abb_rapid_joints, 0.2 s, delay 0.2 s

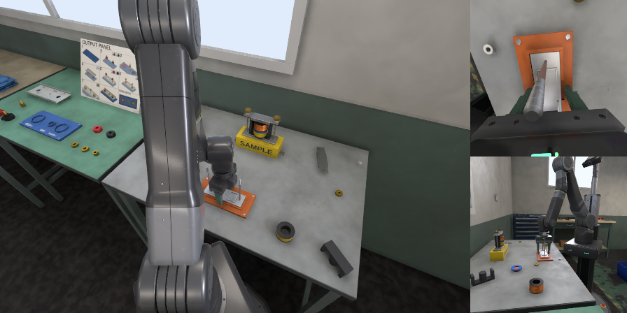R joints 27 42 117 -1 21 116, 332 -212 822, 0 -1 -100, 62 -79 0, 64. Torso joints 466. Base. Head -27 47. Camera -98 -37 1508, 61 -31 -73, -45 -89 0
MoveAbsJ [26.7,42.1,116.5,-1.2,21.3,116.2], vmax, fine, tool0;
g_MoveTo 64.4;
Set_torso [466.5];
Set_base [0.0,0.0,0.0];
Set_head [-26.9,46.7];

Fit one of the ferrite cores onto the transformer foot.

MoveAbsJ [25.6,37.5,114.2,-2.0,29.5,109.4], vmax, fine, tool0;
Set_base [0.2,0.0,0.0];
Set_head [-26.8,46.7];
